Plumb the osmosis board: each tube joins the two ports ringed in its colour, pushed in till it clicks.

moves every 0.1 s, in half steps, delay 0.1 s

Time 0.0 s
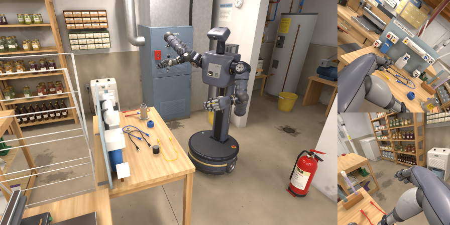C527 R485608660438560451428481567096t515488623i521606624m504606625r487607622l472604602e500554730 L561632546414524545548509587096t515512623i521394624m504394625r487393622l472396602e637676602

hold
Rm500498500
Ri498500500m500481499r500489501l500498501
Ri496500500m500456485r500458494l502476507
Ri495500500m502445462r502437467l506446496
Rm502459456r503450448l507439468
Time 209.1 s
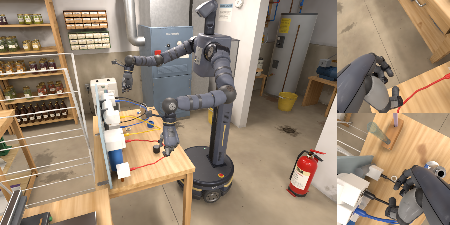C527 R418625571493553416479582553008t518530606i518564608m506543574r490541566l479540560e477592658 L491648446470591528466462586013t517473607i517433608m507457574r490460566l478461559e572595484

R494504479493510501500
R497502492496504501500
hold
hold
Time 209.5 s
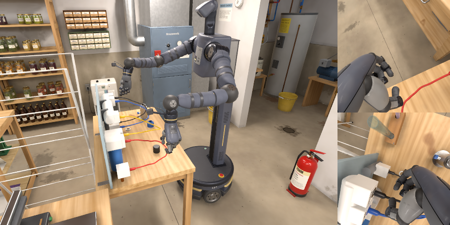C527 R416625567487548413483585550008t518530606i518564608m506543574r490541566l479540560e477592657 L492647446472591529465462586013t517473607i517433608m507457574r490460566l478461559e572594484

L501500502
hold
R502500499
R501504494
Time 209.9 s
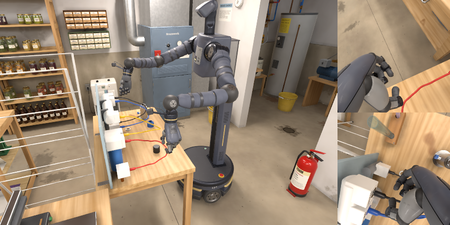C527 R416625567487548413483585550008t518530606i518564608m506543574r490541566l479540560e477592657 L492648447472591529465462586013t517473607i517433608m507457574r490460566l478461559e572594484

R502508486
R502514476
R501518469
R502518470
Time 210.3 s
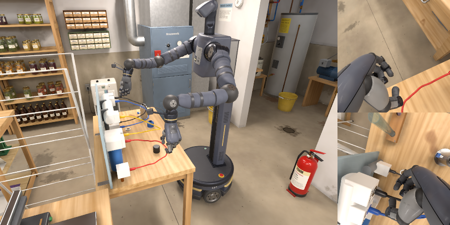C527 R416628563487548413483585550008t518530606i518564608m506543574r490541566l479540560e478592652 L492647447472591529465462586013t517473607i517433608m507457574r490460566l478461559e572594484

R503514478e501492482
R505510486e498490491
R502504493e498492497
Re499496498
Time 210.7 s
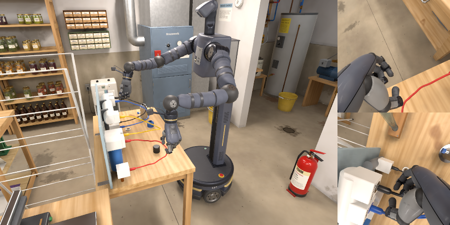C527 R417631558487548413483585550008t518530606i518564608m506543574r490541566l479540560e478591649 L492647446472591529465462586013t517473607i517433608m507457574r490460566l478461559e572594484

hold
hold
hold
R502502499t500505500i501495500
hold
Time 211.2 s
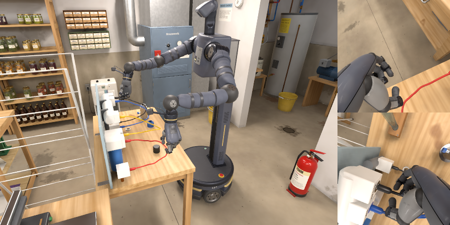C527 R417631558487548413483585550007t518531606i518563608m506543574r490541566l479540560e478590649 L492647447472591529465462586013t517473607i517433608m507457574r490460566l478461559e572594484

Ri501495500
R502500499i500495500
Rt500501500i500495500
Rt500501500i500495500
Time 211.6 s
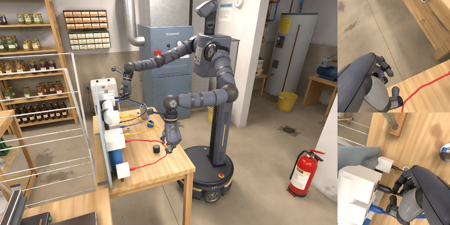C527 R417631558487548413483585550000t518536606i518556608m506543574r490541566l479540560e478591649 L492648447472591529465462586013t517473607i517433608m507457574r490460566l478461559e572594484

Rt500502500i501495500
Rt500503500i501495499
Rt500504500i500499499
Rt500505500
R502498499i500499499
R506500501t500504497i501494497
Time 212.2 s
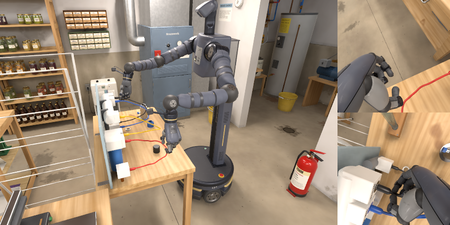C527 R417631558487548413483585550000t517538607i518556609m506543574r490541566l479540560e478591649 L492647447472591529465462586013t517473607i517433608m507457574r490460566l478461559e572594484

R510502503t502512492i503485491m500500497r500500497l500500498
R517502505t503519486i505478485
R525500509t503522484i505478483m500500497r500500497l501500497
R533498510m500500497r500500497
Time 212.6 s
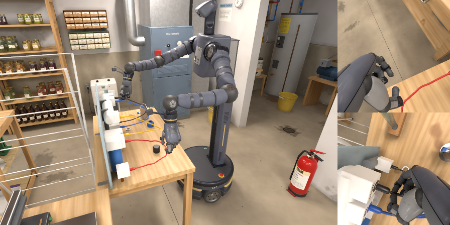C527 R418631559487548413483585550000t518539606i519554608m506543572r490541564l479540558e478592652 L491648446472591529465462586013t517473607i517433608m507457574r490460566l478461559e572594484

R536496510m500500497l501500498
R521494511t503521485m500500497r500500497l500500498
Rm500500497r500500497l500500498
R498504501m500500497l500500498
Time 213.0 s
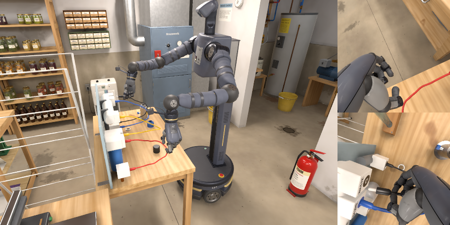C527 R424630560487548413482585550000t518539606i519554608m506543568r490540560l479540555e479594655 L492647447472591529465462586013t517473607i517433608m507457574r490460566l478461559e573594484

Rm500500497r500501497l500501498
Rm500500497l500501498
Rm500501498l500501498
Rr499501499
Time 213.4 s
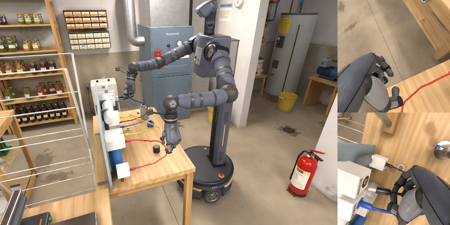C527 R424631560487548413483585550000t518539606i519554608m506543564r491541557l479541552e479595655 L492648446472591529465462586013t517473607i517433608m507457574r490460566l478461559e572594484

Rm500501499r499501499l500501499
R498498501m500501499r499501499
R500498500r500501499
Rr500501499
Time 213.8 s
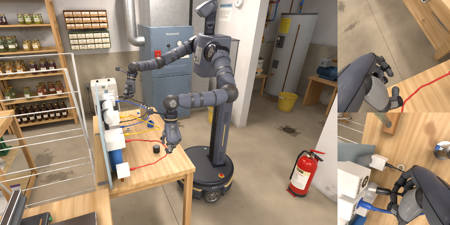C527 R424631560487548413483585550000t518539606i519554608m506545563r490542556l478542551e479594655 L492648446472591529465462586013t517473607i517433608m507457574r490460566l478461559e572594484

hold
hold
hold
R498500501502502493500
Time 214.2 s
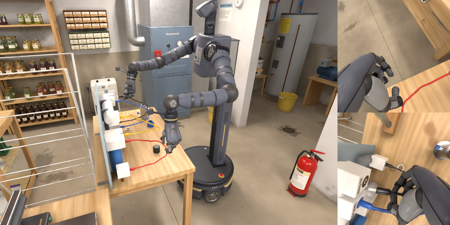C527 R424631560487548413483585550000t518539606i519554608m506545563r490543556l478542551e479594655 L492648447472591529465462586013t517473607i517433608m507457574r490460566l478461559e572594484

R498498501506504485500
R500496500508506478500
R500496500511508471500e495460461
R498498501510508474500
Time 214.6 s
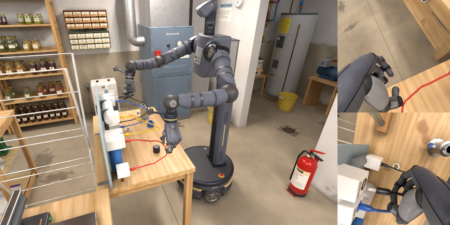C527 R424631561491555417498583555000t518539606i519554608m506545563r490543556l478542551e478589649 L492648447472591529465462586013t517473607i517433608m507457574r490460566l478461559e572594484

R498498501506506482500e496466475
R500498503503502490500
hold
hold
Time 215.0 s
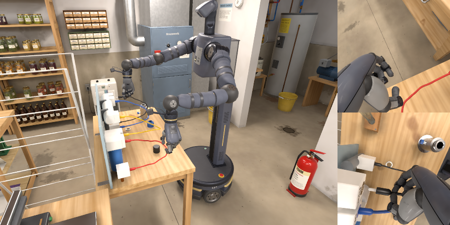C527 R423631561494558419507582557000t518539606i519554608m506545563r490543556l478542551e477584646 L492648447472591529465462586013t517473607i517433608m507457574r490460566l478461559e572594484

hold
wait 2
R500500500
R502502499
hold
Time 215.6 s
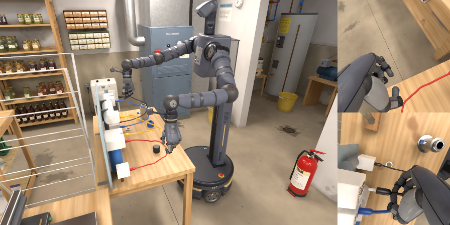C527 R424631561494558419507582557000t518539606i519554608m506545563r490543556l478542551e477585645 L492647447472591529465462586013t517473607i517433608m507457574r490460566l478461559e572594484

R500500500
hold
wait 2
R497500500502500499500
R493498498502500496500
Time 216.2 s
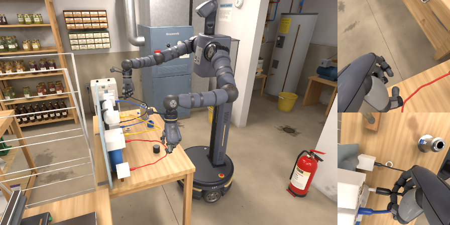C527 R423631561495558419507581558000t518539606i519554608m506545563r490543556l478542551e477584645 L492647447472591529465462586013t517473607i517433608m507457574r490460566l478461559e572594484

R488498497e500476480
R486500495e500476477
R485500497e502480476
R489500496e502482476
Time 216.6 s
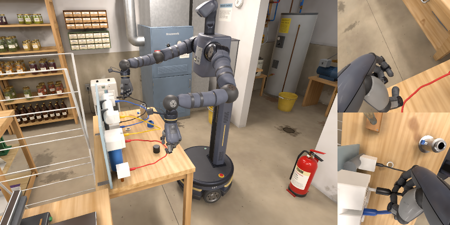C527 R420631560496558419508581558000t518539606i519554608m506545563r490543556l478542551e478579640 L492647446472591529465462586013t517473607i517433608m507457574r490460566l478461559e572594484

R492498499e502486483
R494498499500500500500e501490489 L500498500
Re501494492
R494502499
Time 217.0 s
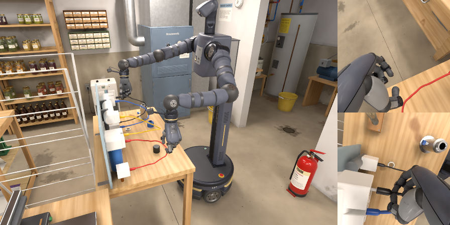C527 R420630559496558419508581558000t518539606i519555608m506545563r490543556l478542551e478577637 L492647447472591529465462586013t517473607i517433608m507457574r490460566l478461559e572594484

hold
hold
R496500501497498510500
R493500501495494519500e482508552
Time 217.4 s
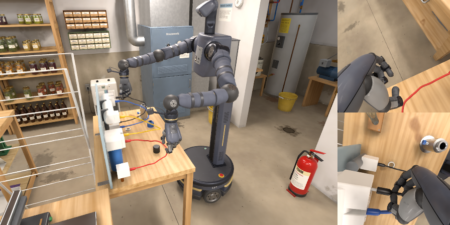C527 R419630559495558419506582558000t518539606i519555608m506545563r490543556l478542551e478578639 L492647446472591529465462586013t517473607i517433608m507457574r490460566l478461559e572594484

R493504501490494526500
R493504501488492530500e482510562
R489502499490494526500
R481500495494496518500
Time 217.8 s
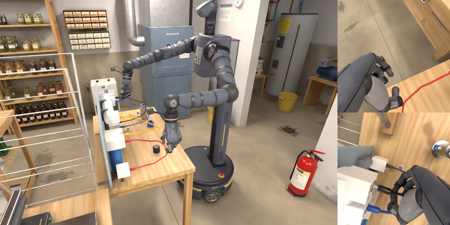C527 R419630559488550414487585552000t518539605i519555608m506545563r490543556l478542551e474580651 L492647447472591529465462586013t517473607i517433608m507457574r490460566l478461559e572594484

R473500491i505479485
R467500490500498503500
R463496491t503521486
R457496493
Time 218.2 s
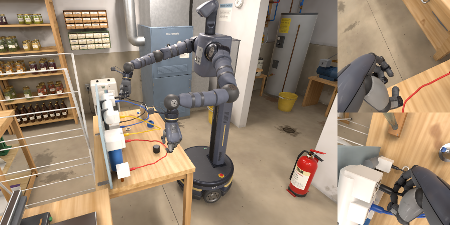C527 R417630558488549414483584551000t518540605i519555607m506545563r490543556l478542551e475580648 L493647447471591529465462586013t517473607i517433608m507457574r490460566l478461559e572594484

L490506497502500499500
R462498494t504520487
R472500497
R481500502
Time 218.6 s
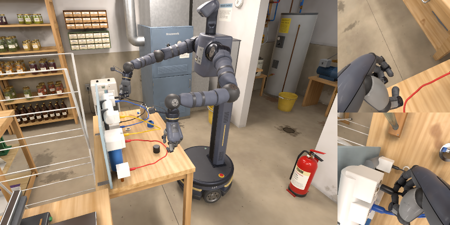C527 R416630557487549414483585551000t516540604i519555607m506545563r490543556l478542551e476580648 L493647447471591529465461586013t517473607i517433608m507457574r490460566l478461559e572594484

R490500503
R497500505
R498500504
hold
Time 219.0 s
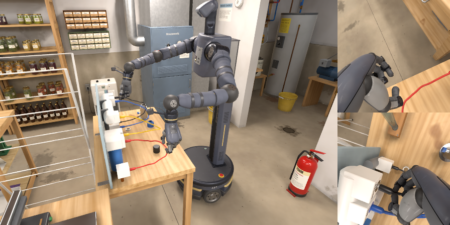C527 R417631558487549414483585551000t516540605i519555607m506545563r490543556l478542551e474581651 L492647447472591530465461585013t517473607i517433608m507457574r490460566l478461559e572594484

hold
hold
R497500500
R499500498
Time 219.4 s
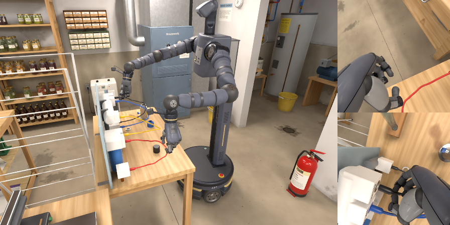C527 R417631558487549414483585551000t516540605i519555607m506545563r490543556l478542551e475581651 L492647447472591530465461585013t517473607i517433608m507457574r490460566l478461559e572594484

R492500493
R484500490
R476498488498500501500
R469498489e504488466
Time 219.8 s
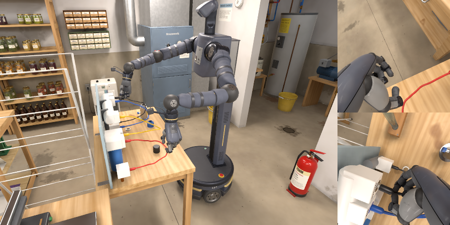C527 R417631557487549414483585550000t516540604i519555607m506545563r490543556l478542551e476581648 L493647447471591530465461586013t517473607i517433608m507457574r490460566l478461559e572594484

R461500490e507484467
R460500491e507486469
R458500495e506486478
R459500496e502486480
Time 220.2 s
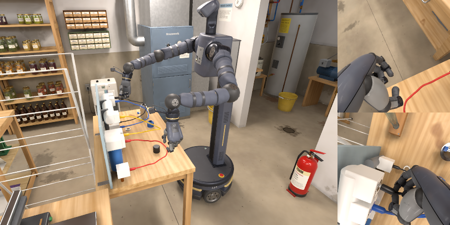C527 R416631557487549414484585550000t516540604i519555606m506545563r490543556l478542551e476579646 L494646447471591529465461586013t517473607i517433608m507457574r490460566l478461559e572594484

R460496498t505519489
R472492497
R482492499
R492494503
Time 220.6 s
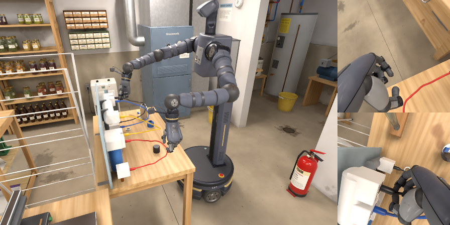C527 R415631557486549414483585550000t515540604i519555607m506545563r490543556l478542551e475579647 L493647447471591530465461585013t517473607i517433608m507457574r490460566l478461559e572594484

R501494504
R507494505
R505496503t505519487
hold
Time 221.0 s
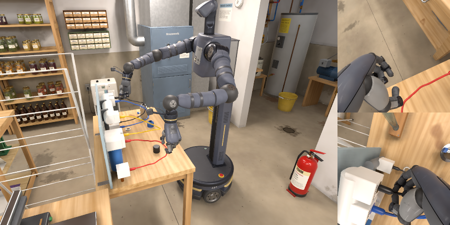C527 R416631558486548414483585550000t515540605i519555608m506545563r490543556l478542551e474579651 L492647446472591530465461585013t517473607i517433608m507457574r490460566l478461559e572594484

hold
hold
Rt504513492i503486490m500499503r500499502l500499501
Rt503499500i501500497m500498507r500498506l501498505
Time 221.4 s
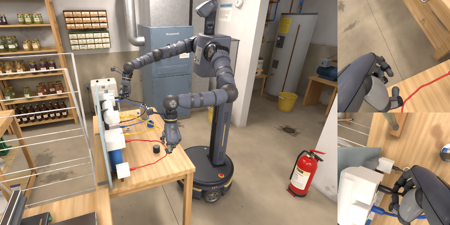C527 R416631558487548414483585550000t515540605i519555608m506545563r490542556l478542551e474579651 L492648446472591530465461585013t517473607i517433608m507457574r490460566l478461559e572594484

Rt502489503i499511500m500499507
Rt502486503i498512500m500500506l501498506
Rt502487503i498511500m500500506r500500502l500499504
R500500503t500495499i499504500r500500502l500500503
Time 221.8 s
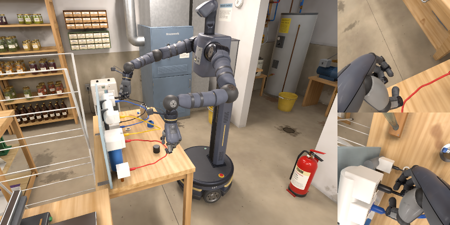C527 R416630558487548413483585550013t517527608i517567608m506543572r490541562l479539558e474579651 L492647447472591530465461585013t517473607i517433608m507457574r490460566l478461559e572594484

Rt500500499r500500502
Ri500499500r500500502
Rr500500502
hold
R500498503r500500501
R501496507
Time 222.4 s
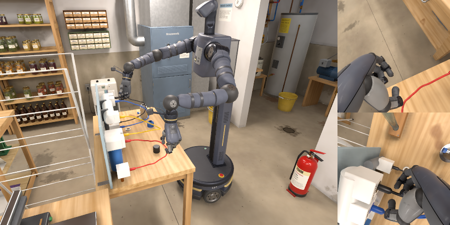C527 R416631558487548414483585550013t517527607i517567607m506543574r490541565l479539559e474579651 L492647447472591530465461585013t517473607i517433608m507457574r490460566l478461559e572594484

R501490517
R505482529502500499500
R514472545510498500500
R529462556518494501500
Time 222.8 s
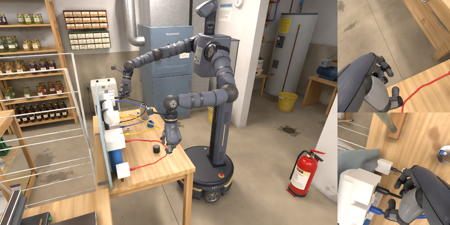C527 R417628563487550414483584551013t517527607i517567607m506543574r490541566l479539559e472577658 L492648446472591530465461585013t517473607i517433608m507457574r490460566l478461559e572594484

R546454563533490500500
R564446562547486499500
R576442555554480498500
R581440546550478496500
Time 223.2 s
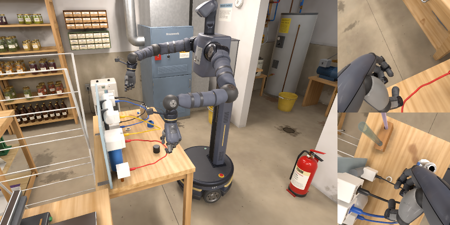C527 R428618577493571430478567571013t517527607i517567607m506543574r490541566l479539559e470565665 L492647447472591530465461585013t517473607i517433608m507457574r490460566l478461559e572594484

R581438536534480491500
R576440529516482488500
R557452521502488486500
R537468514496494488500e500484523
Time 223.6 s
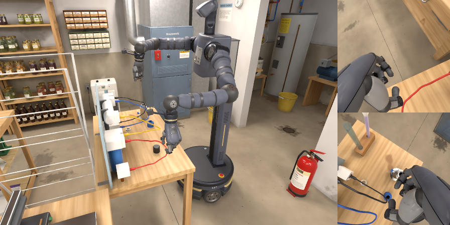C527 R446606585506584446471554579013t517527607i517567607m506543574r490541566l479539559e470558668 L492648446472591530465461585013t517473607i517433608m507457574r490460566l478461559e572594484

R519484505495498494500e500490513
R507494499498500497500
hold
hold
